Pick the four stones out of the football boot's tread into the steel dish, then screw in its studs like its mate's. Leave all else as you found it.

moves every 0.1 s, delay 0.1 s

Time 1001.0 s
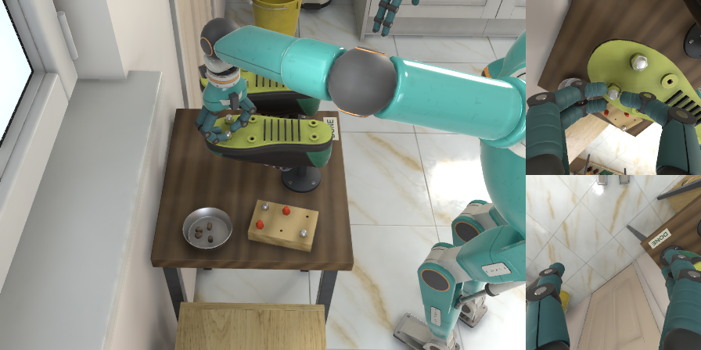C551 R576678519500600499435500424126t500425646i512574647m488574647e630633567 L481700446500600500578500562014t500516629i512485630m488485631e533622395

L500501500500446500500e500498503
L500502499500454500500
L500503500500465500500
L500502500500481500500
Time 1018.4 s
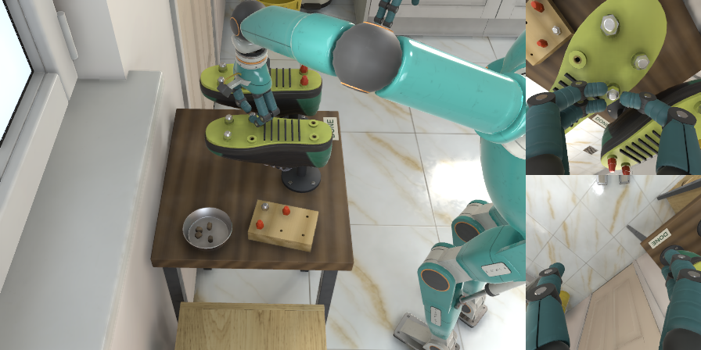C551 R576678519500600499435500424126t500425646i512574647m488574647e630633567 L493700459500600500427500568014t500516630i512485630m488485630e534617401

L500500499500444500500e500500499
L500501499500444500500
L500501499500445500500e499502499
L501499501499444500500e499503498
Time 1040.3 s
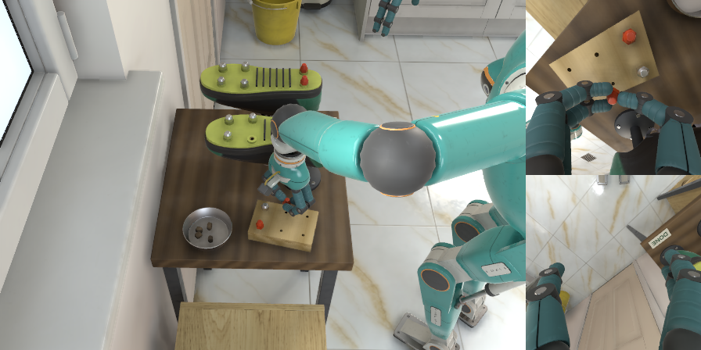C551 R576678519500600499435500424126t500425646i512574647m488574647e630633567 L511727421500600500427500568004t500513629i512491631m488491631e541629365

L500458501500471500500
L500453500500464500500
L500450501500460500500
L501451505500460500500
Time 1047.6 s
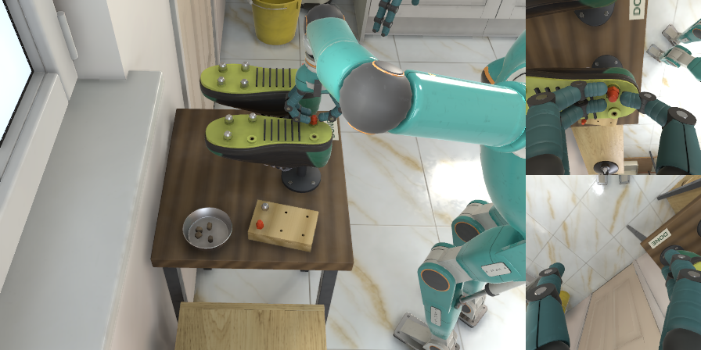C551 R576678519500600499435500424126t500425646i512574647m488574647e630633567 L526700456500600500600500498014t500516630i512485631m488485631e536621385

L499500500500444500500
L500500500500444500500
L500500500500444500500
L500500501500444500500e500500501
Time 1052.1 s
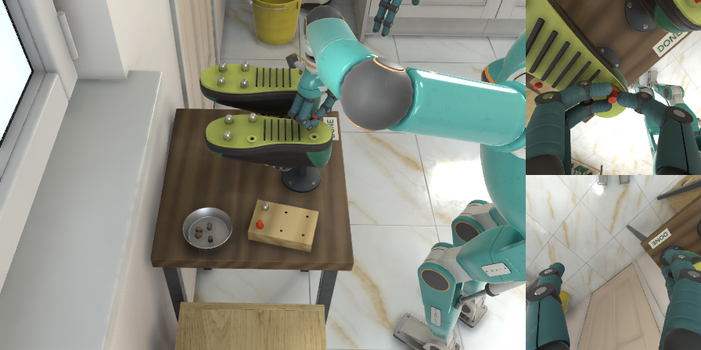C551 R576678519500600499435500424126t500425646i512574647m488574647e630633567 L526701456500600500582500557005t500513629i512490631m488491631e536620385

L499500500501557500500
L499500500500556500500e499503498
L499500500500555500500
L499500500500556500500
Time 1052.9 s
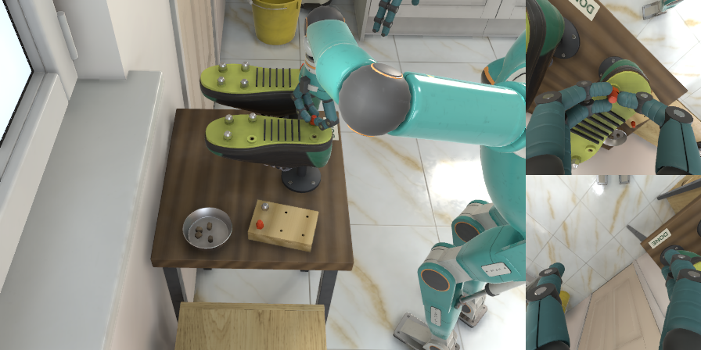C551 R576678519500600499435500424126t500425646i512574647m488574647e630633567 L526701456500600500550500414005t500513629i512490631m488491631e535622384

L500500500500510500500
Lt500493496i500506496m500505497
hold
Lt500495497i500505497m500504497
Lt500498499i500502499m500501499
L500500500500499500500t500501500i500499500m500499500
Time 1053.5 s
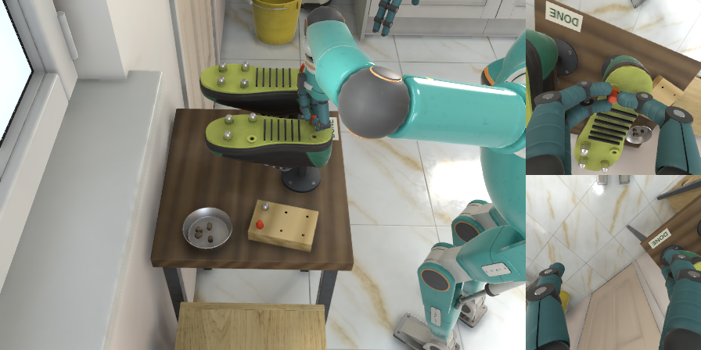C551 R576678519500600499435500424126t500425646i512574647m488574647e630633567 L526701456500600500527500404005t500513629i512490631m488491631e535622384

Lt500502500i500498500m500498500
L500500501500498500500t500504500i500496500m500496500
L500500501500497500500t500504500i500496500m500496500
L500499500500494500500t500502500i500496500m500495500
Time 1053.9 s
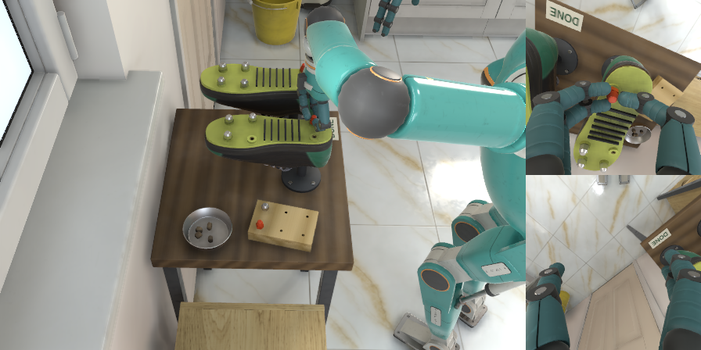C551 R576678519500600499435500424126t500425646i512574647m488574647e630633567 L526701456500600500529500404009t500515629i512488631m488489631e535622384

L500498500500481500500m500497500
L500497500500465500500
L500498500500453500500t500499500
L500499501500448500500e500499500
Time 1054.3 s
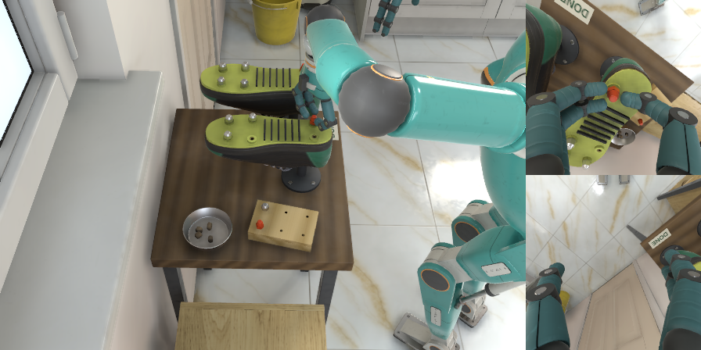C551 R576678519500600499435500424126t500425646i512574647m488574647e630633567 L526701456500600500548500412014t500517629i512485631m488485631e535622384

L500500501500445500500
L500501500500444500500
L500500500500444500500
L500500500500444500500e500501499
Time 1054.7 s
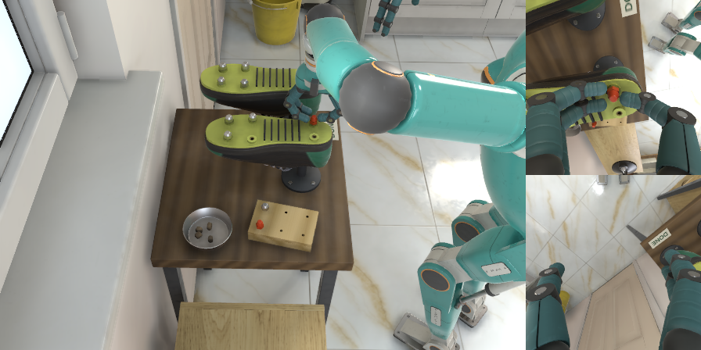C551 R576678519500600499435500424126t500425646i512574647m488574647e630633567 L526700456500600500598500481014t500516629i512485631m488485631e535621385

L500500500500444500500
L500500500500444500500
L500499500500444500500
L500500500500444500500
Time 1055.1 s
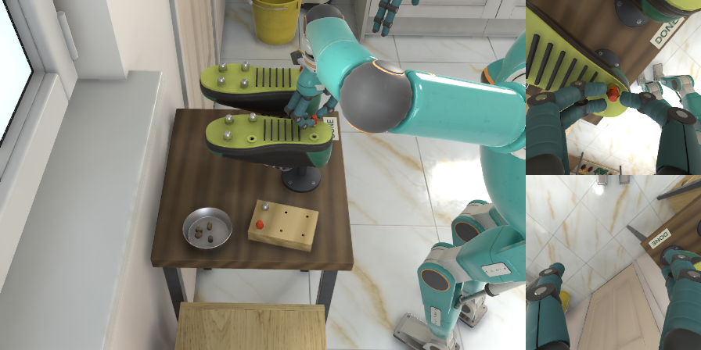C551 R576678519500600499435500424126t500425646i512574647m488574647e630633567 L526700456500600500580500560014t500516629i512485631m488485631e536620385

L499500500500443500500e500500500
L499500500500444500500
L499501500500444500500
L500500500500445501500
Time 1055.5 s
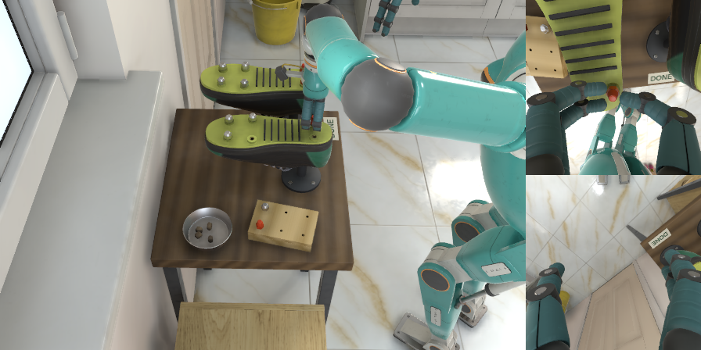C551 R576678519500600499435500424126t500425646i512574647m488574647e630633567 L525700456500600500509500600014t500516629i512485631m488485631e536620385

L500500500499444500500e500499500
L500500500500444500500
L500500500500444500500
L500500500500444500500
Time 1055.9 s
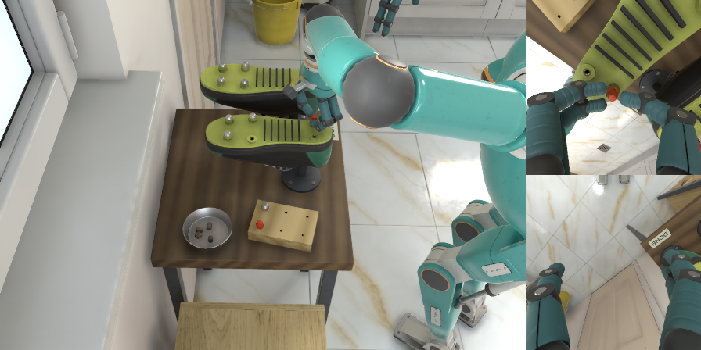C551 R576678519500600499435500424126t500425646i512574647m488574647e630633567 L525700456500600500433500575014t500516629i512485631m488485631e536619385

L500500500500444500500e500500499
L501500499500444500500
L501501499500444500500
L500501500500445500500
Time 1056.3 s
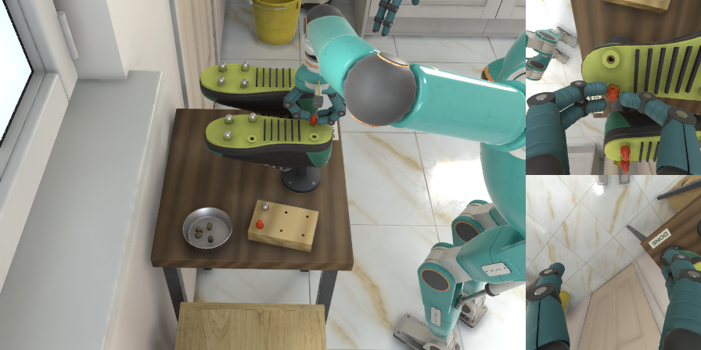C551 R576678519500600499435500424126t500425646i512574647m488574647e630633567 L525700456500600500401500512014t500516629i512485631m488485631e537618385

L500502500500450500500
L500502500500457500500
L501502500500474500500
hold
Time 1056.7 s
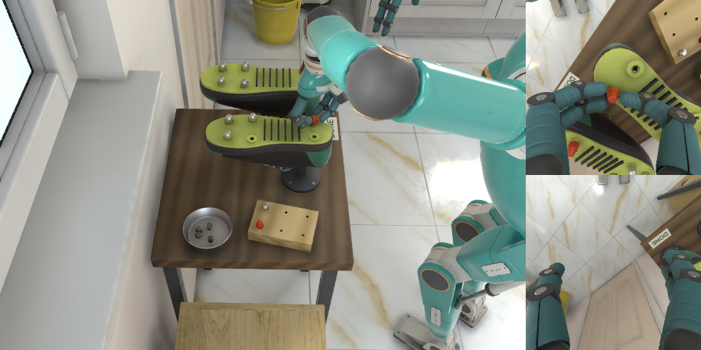C551 R576678519500600499435500424126t500425646i512574647m488574647e630633567 L525701456500600500425500433014t500516629i512485631m488485631e537616387

hold
hold
L499500500500501500500t500495500i500506499m500506499
L499500500500502500500
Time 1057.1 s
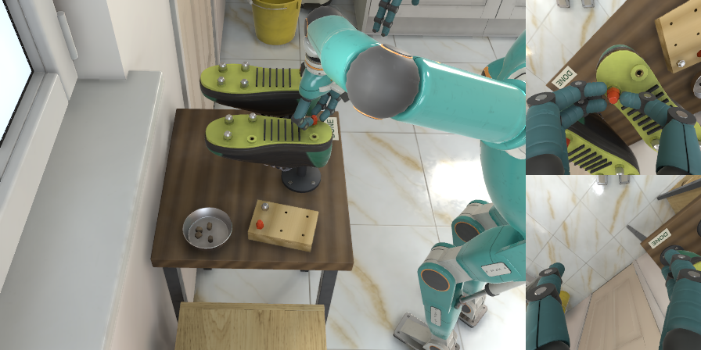C551 R576678519500600499435500424126t500425646i512574647m488574647e630633567 L526701456499600500431500428013t500516629i512485631m488485631e537616387

L500500500500504499500m500505500
L500500500500508499500t500502500i500505500m500505500e499503498
L500500500500520500500i500505500m500505500
L500500500500535501500i500499500m500505500
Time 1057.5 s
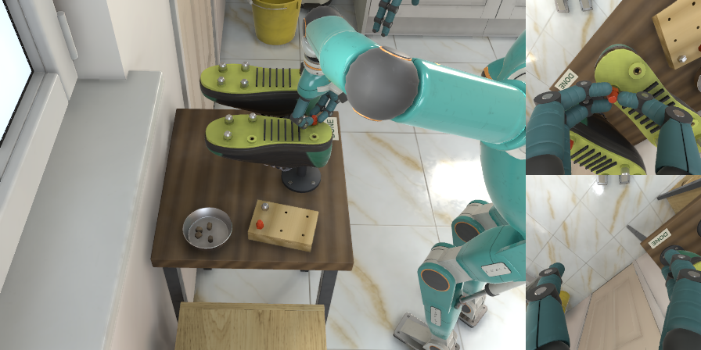C551 R576678519500600499435500424126t500425646i512574647m488574647e630633567 L525701456500600500424500435006t500514630i512491631m488491631e537616386

L499501499500546500500t500496498i500502499m500501499
L499501499500553500500t500492496i500505497m500503497e498505498
L499501499500555500500t500490494i500508495m500505495
L499501500500556500500t500491495
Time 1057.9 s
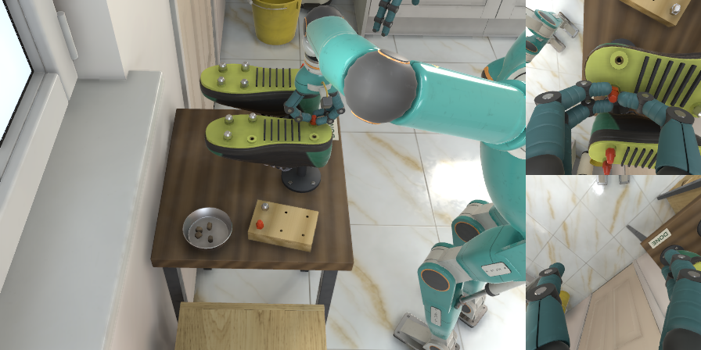C551 R576678519500600499435500424126t500425646i512574647m488574647e630633567 L525701456500600500400500500005t500514629i512490631m488493630e537617386

L499501500500556500500t500490495i500510495m500506496
L499500500500556500500t500491495e499504498
L499501499500556500500
L499501499500556500500
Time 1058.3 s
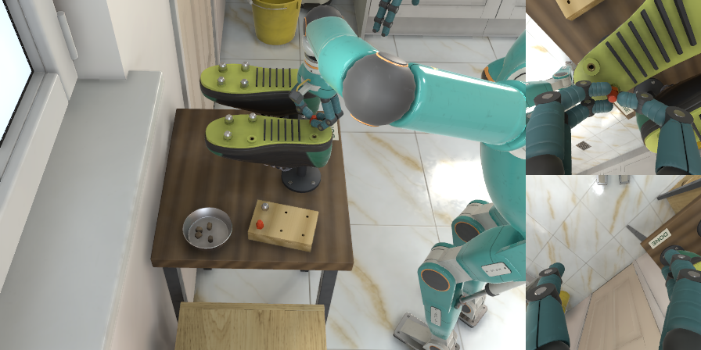C551 R576678519500600499435500424126t500425646i512574647m488574647e630633567 L526701456500600500432500574005t500513629i512489631m488493630e536618386

L499501500500556500500
L499501500500556500500e498505498
L499501500501556500500
L499501500501556500500
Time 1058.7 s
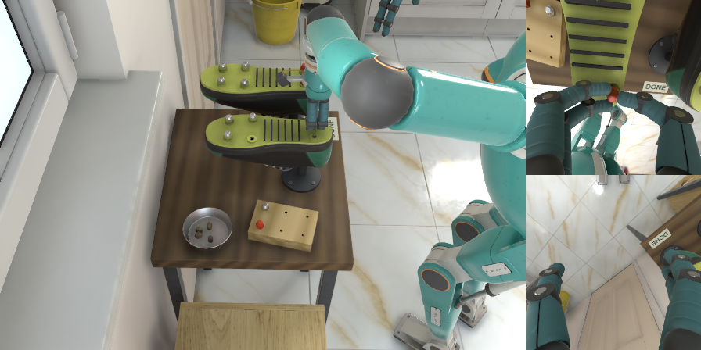C551 R576678519500600499435500424126t500425646i512574647m488574647e630633567 L526701456500600500509500600005t500513629i512490631m488493630e536620386

L499501500500556500500
L499500500500556500500
L499500500500556500500
L499500500500556500500e499503499
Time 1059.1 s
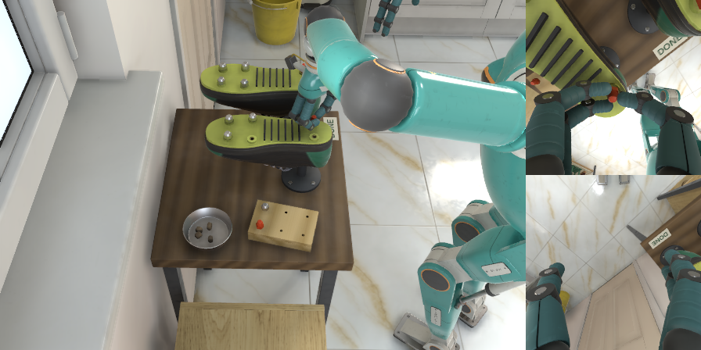C551 R576678519500600499435500424126t500425646i512574647m488574647e630633567 L526701456500600500579500561005t500513629i512490631m488493630e536620385

L499500501500556500500
L499500501500556500500
L499500501500556500500
L500500501500556500500e499503498
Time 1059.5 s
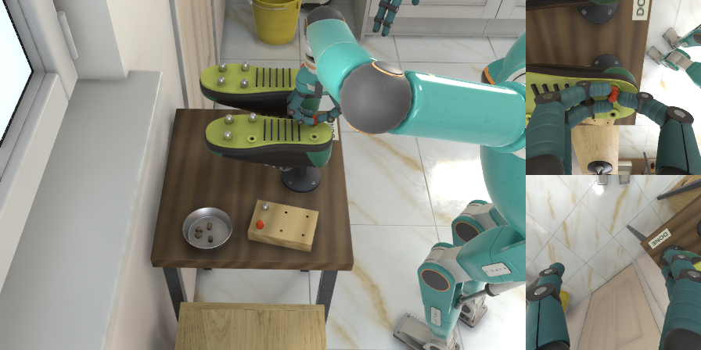C551 R576678519500600499435500424126t500425646i512574647m488574647e630633567 L526701456500600500598500483005t500513630i512490631m488493630e535621385

L500500501500556500500
L500500500500555500500
L500500501500550500500
L500500501500542499500
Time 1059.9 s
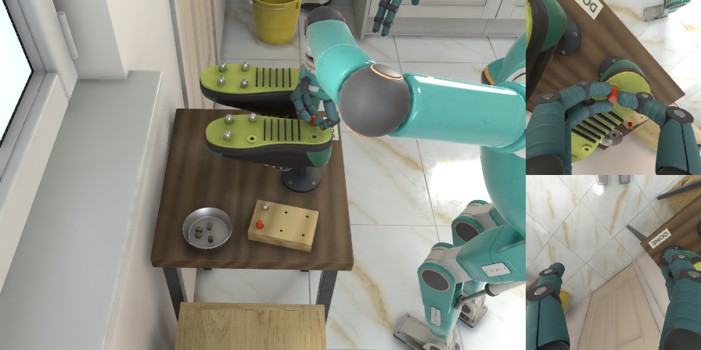C551 R576678519500600499435500424126t500425646i512574647m488574647e630633567 L526701456500600500555500417005t500513630i512490631m488493630e535622384

L500500501500526499500i500511493m500506497e499502501
L500500501500509500500
hold
hold
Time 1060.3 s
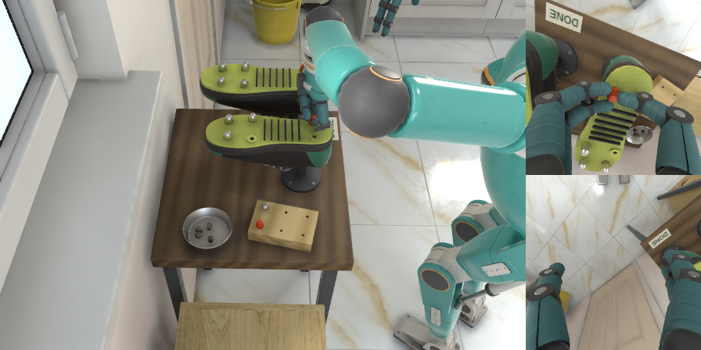C551 R576678519500600499435500424126t500425646i512574647m488574647e630633567 L526701456500600500527500404004t500513630i512490631m488493630e535622384

Lt500495498i500505497m500503499
L501500500500499500500t500499500i500501500m500501500
L501500500500498500500t500502500i500498500m500498500
L500500500500498500500t500503500i500497500m500497500
L500500500500497500500t500505500i500495500m500495500
L500500500500494500500t500502500m500495500
